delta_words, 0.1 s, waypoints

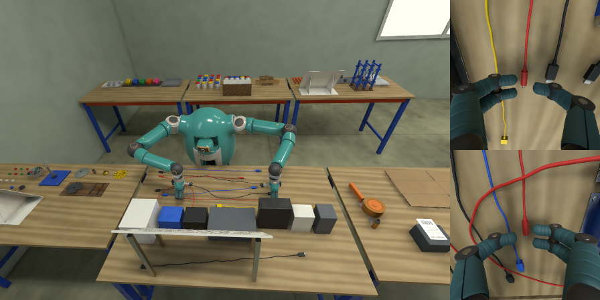R -324 1069 881, -6 100 1, -8 1 -100, 23, tips 0 -21 129, 12 19 131, -12 19 130. L 255 1071 847, 5 100 -1, 5 1 100, 22, tips 0 20 129, 12 -19 130, -12 -19 130. Base. Camera 1966, -3 63 78, 100 4 0

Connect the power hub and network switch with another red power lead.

R down 4 ccw 1 open 1t500499500i500500500m500501501 L right 2 down 2 open 1t500501500i500500500m500500500 B500500500
